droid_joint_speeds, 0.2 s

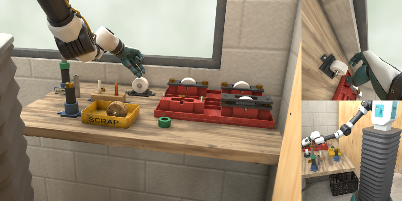R joints 30 22 48 -32 -57 21, 504 -580 93, -32 -56 -76, 87 -49 0, 40, tips 15 19 125, 24 74 125, 6 74 125, -10 41 66, -21 40 59. Torso joints 447. Base. Camera -681 -267 406, 90 -28 -34, -29 -96 1

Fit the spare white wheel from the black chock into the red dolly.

[0.04, -0.03, -0.26, -0.13, 0.17, 0.19, 0.58, 0.000, 0.000, 0.000, 0.000, 0.000, 0.000, 0.000, 0.000, 0.000, 0.000, 0.000, 0.000, 0.000, 0.000, 0.000, 0.000, 0.000, 0.000, 0.00]
